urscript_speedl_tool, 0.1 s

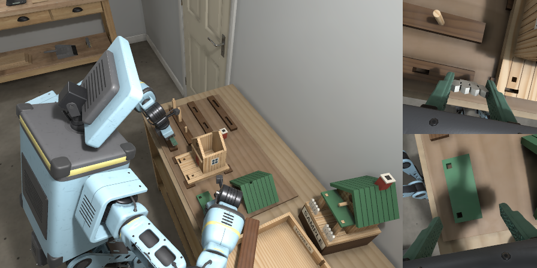R 62 989 523, -14 94 31, 91 -1 42, 90. L -139 995 896, 28 95 12, 41 0 -91, 49. Base. Camera 1923, 0 73 68, 100 0 0

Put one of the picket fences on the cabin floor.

speedl(in_tool([0.000, 0.000, 0.000, 0.00, 0.00, 0.00]), a=5) # right
rq_move(47) # right
speedl(in_tool([-0.001, 0.238, -0.002, 0.00, 0.00, 0.00]), a=5) # left
rq_move(165) # left
set_base([0.000, 0.000, 0.00])
